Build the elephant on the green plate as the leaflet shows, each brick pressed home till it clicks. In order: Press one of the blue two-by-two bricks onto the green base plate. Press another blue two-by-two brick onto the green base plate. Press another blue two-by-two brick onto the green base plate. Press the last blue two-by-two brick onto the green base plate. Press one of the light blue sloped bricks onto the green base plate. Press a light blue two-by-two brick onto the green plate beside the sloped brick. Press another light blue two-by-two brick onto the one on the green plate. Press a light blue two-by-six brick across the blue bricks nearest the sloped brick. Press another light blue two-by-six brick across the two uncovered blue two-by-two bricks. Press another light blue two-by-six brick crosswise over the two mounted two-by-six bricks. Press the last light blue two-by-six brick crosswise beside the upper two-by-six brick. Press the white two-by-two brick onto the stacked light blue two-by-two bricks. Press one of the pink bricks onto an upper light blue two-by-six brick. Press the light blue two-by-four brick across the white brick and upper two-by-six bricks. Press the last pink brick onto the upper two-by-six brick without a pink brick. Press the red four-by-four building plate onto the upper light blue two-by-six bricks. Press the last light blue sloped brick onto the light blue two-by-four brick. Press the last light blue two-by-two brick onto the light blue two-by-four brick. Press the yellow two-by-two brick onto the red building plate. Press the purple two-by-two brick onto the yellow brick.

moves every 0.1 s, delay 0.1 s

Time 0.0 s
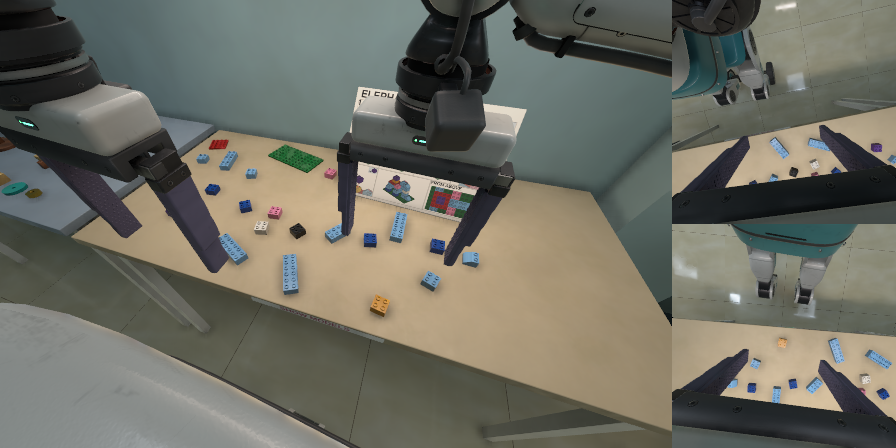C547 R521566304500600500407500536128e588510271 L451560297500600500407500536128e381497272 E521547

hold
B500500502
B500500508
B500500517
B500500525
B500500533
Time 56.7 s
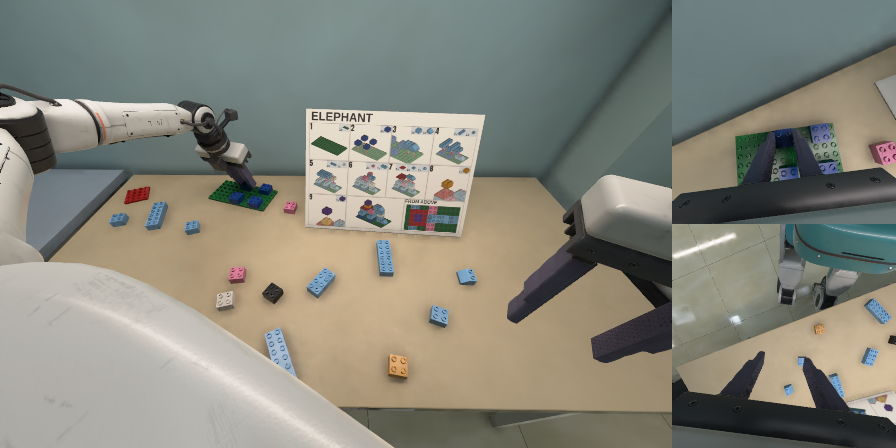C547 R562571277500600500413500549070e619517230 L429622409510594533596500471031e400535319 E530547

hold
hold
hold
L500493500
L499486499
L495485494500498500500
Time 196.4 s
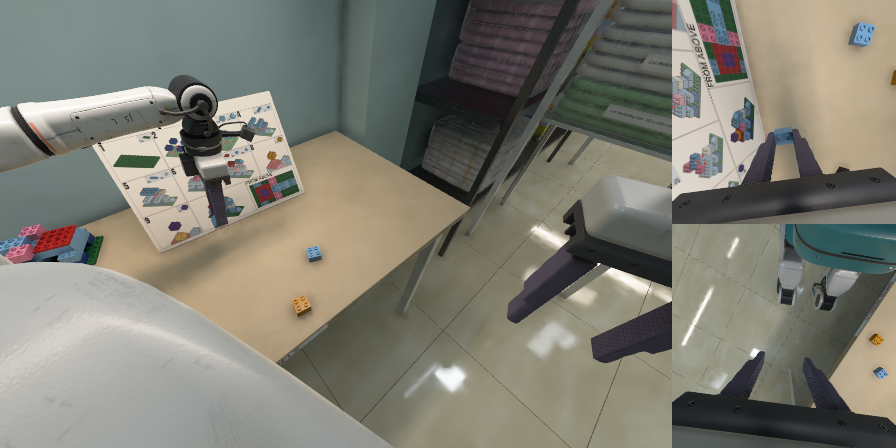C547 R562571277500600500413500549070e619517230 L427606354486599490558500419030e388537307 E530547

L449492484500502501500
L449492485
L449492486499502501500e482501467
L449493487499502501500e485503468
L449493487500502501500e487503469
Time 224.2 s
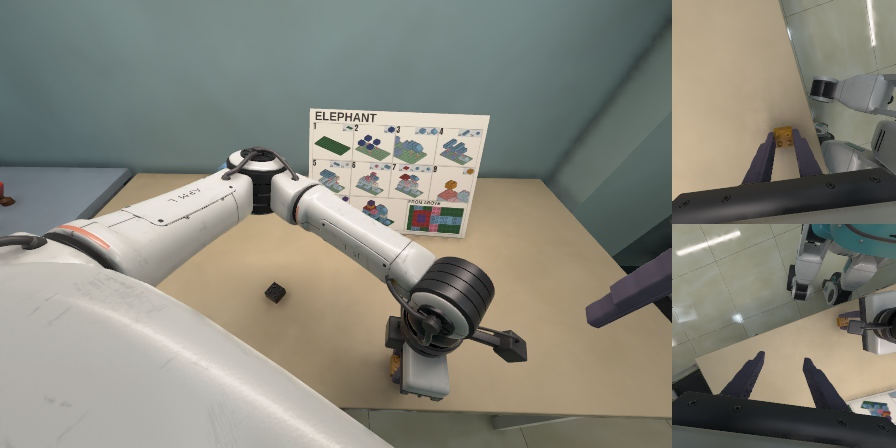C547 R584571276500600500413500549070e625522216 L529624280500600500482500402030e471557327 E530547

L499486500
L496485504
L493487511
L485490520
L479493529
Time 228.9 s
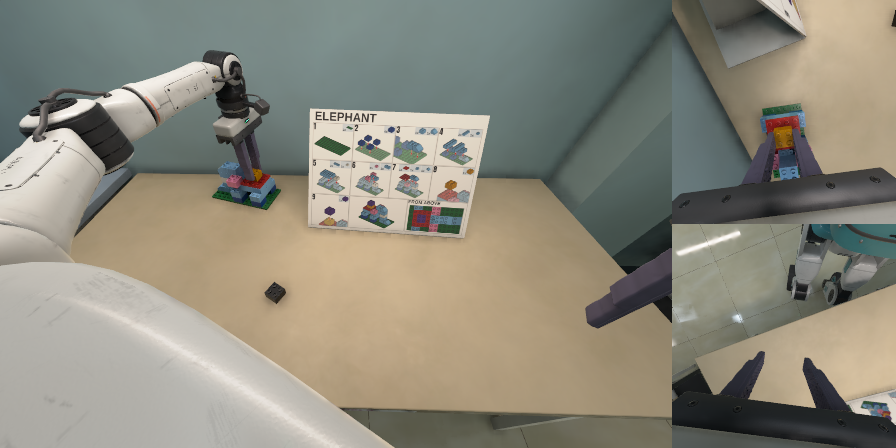C547 R584571276500600500413500549070e625522216 L441606399500600500471500404030e416541328 E530547

L500502500
L500506500
L500510500
L500514500
L500516500
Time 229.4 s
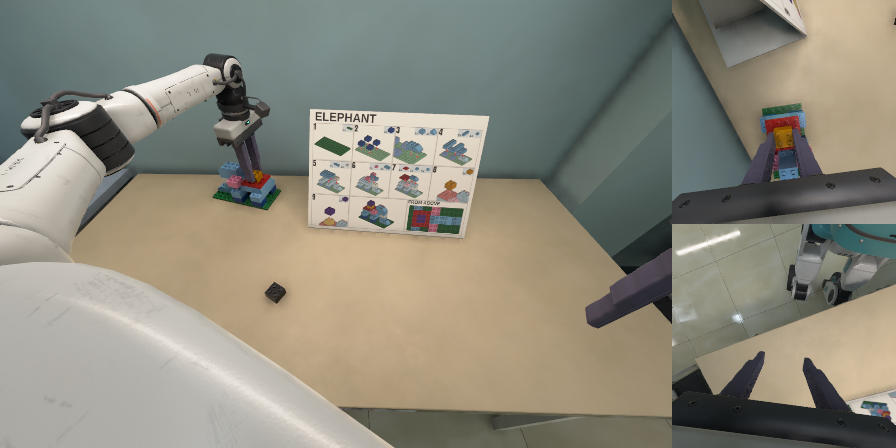C547 R584571276500600500413500549070e625522216 L441607400500600501471501404030e416541328 E530547

hold
hold
hold
L500508500
L500501500500500500511
L500500500
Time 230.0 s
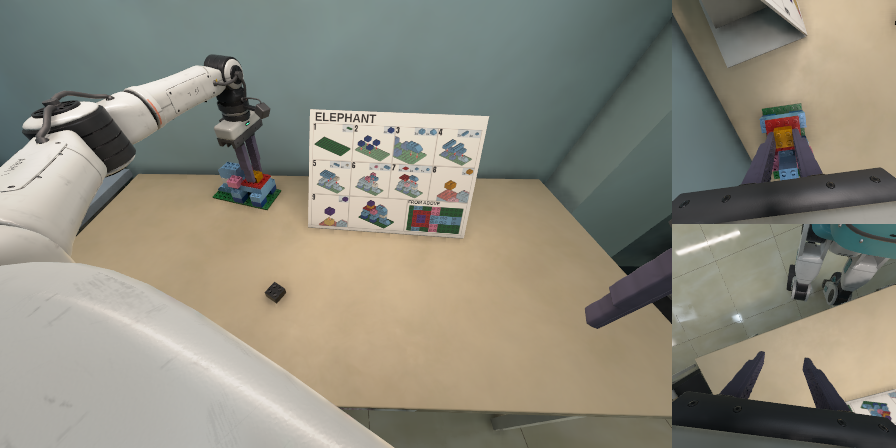C547 R584571276500600500413500549070e625522216 L441607400500600501471501404030e416541328 E530547

hold
hold
hold
hold
L500492500
L499485499
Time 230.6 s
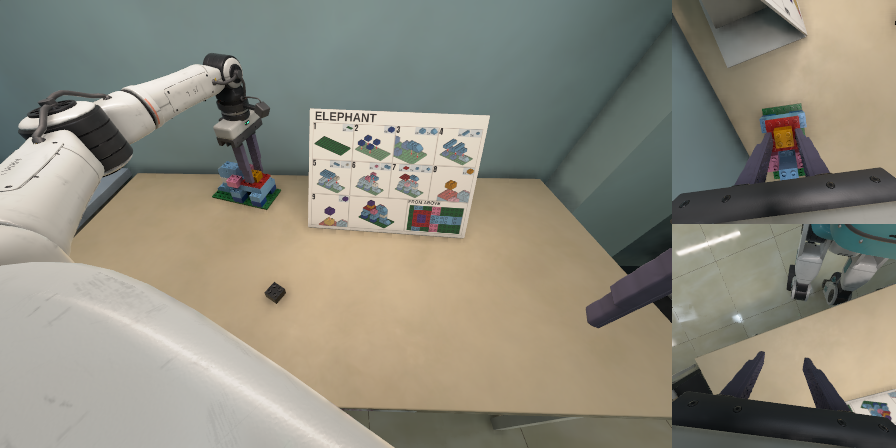C547 R584571276500600500413500549070e625522216 L441606399500600501471501404041e415541328 E530547

L496482497
L491483493
L483483485
L475483477500499500500
L470488469
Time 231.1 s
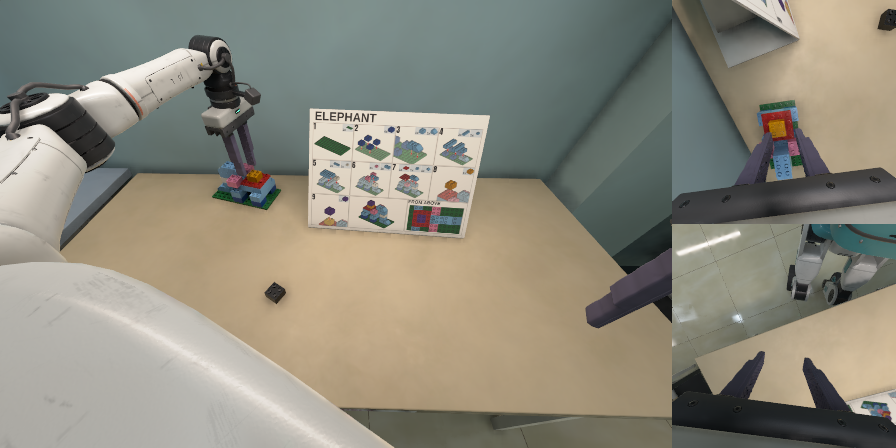C547 R584571276500600500413500549070e625522216 L437598396500600501471501404041e409538325 E530547

L468494464499499500500
L469500461
L471504460
L472508459
L472510459
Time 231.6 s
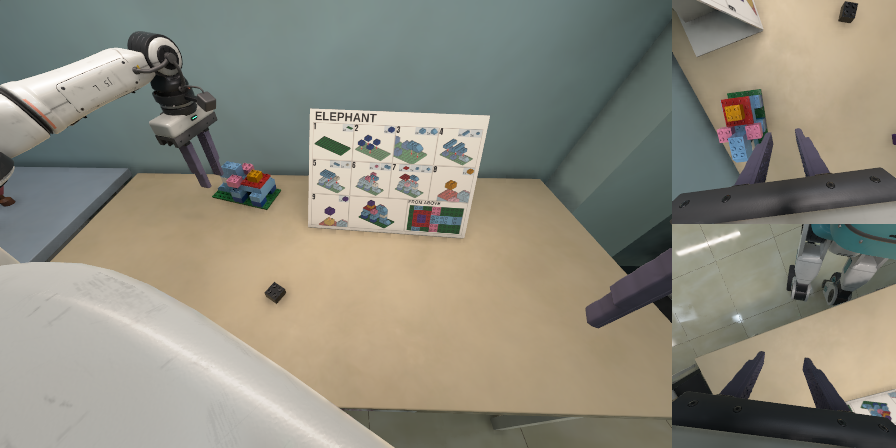C547 R584571276500600500413500549070e625522216 L420595376500600502473501404041e388537308 E530547

L473512459499499500500
L474512460499498500513e477497460
Re499497500 L474513460e481499458
L474513459499498500500e483498457
L474512459499497500500
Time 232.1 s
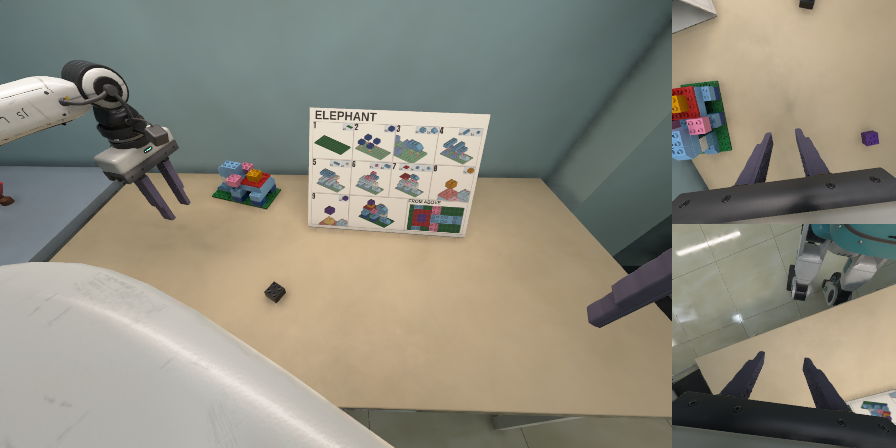C547 R584571276500600500413500549070e625521216 L406601354499600501474501403041e374535285 E530547

L474512459499497500500
L474511459499497500500
L474510459499497499500e495496452
L473508459499497499500e498500452
R500500500 L473507459499497500500e502498455
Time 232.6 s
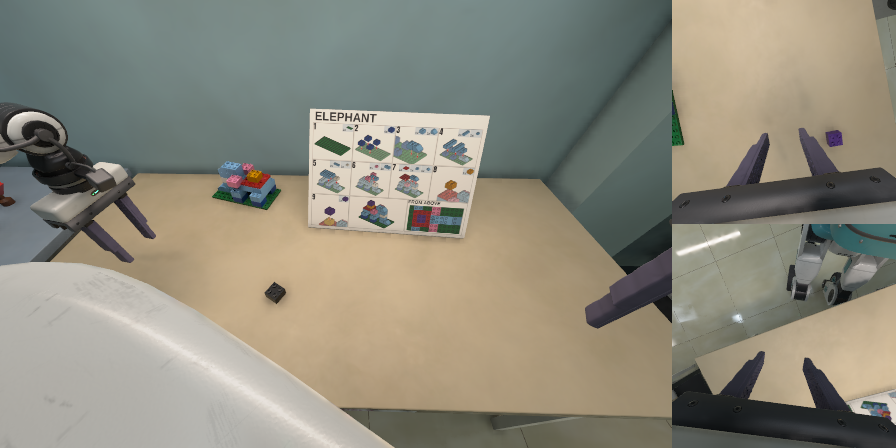C547 R584571276500600500413500549070e625521215 L390608329500600501481501402054e369532254 E530547

L473506461e504496455
L475504464500498500500e507498459
L478503469500498500500e507498468
L483503475
L490505485
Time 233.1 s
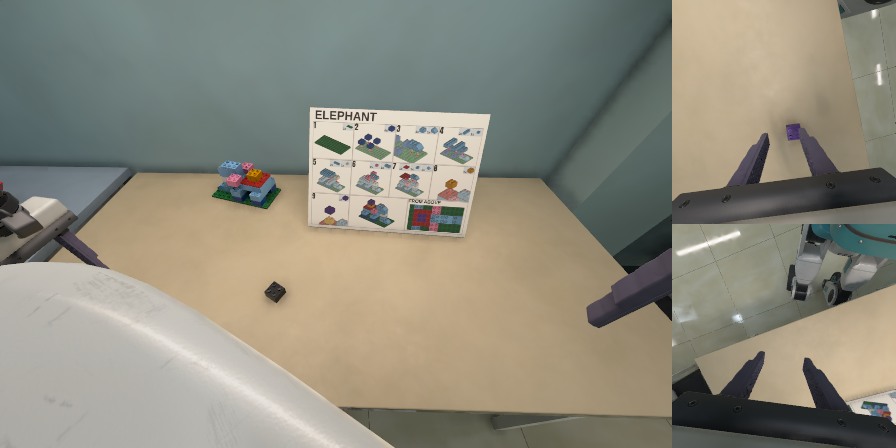C547 R584571276500600500413500549070e625521216 L378610311500600501484501401054e372532236 E530547

L495508493
L498505498
L499502500
hold
hold
